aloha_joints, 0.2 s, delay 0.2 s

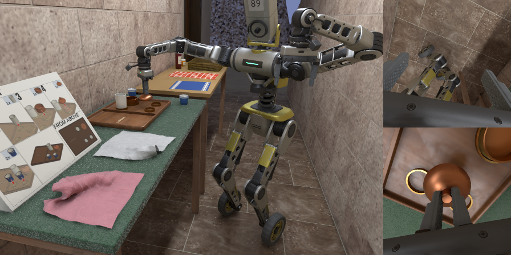R joints 115 65 -118 83 -79 86 28, 466 -426 101, 0 1 -100, -22 -98 -1, 15. L joints 159 66 -132 105 119 -106 79, 350 350 273, 0 0 -100, 71 -71 0, 110. Torso joints 368. Base. Camera 1247 798 480, -63 -68 -38, -74 67 1
[2.770, 1.149, -2.303, 1.836, 2.080, -1.846, 1.374, 1.00, 2.009, 1.131, -2.058, 1.447, -1.373, 1.506, 0.488, 0.13, 0.368, 0.000, 0.000, 0.000]

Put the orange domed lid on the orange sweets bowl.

[2.770, 1.149, -2.304, 1.835, 2.080, -1.846, 1.374, 1.00, 1.930, 1.075, -2.029, 1.042, -1.361, 1.532, 0.187, 0.06, 0.368, 0.000, 0.000, 0.000]
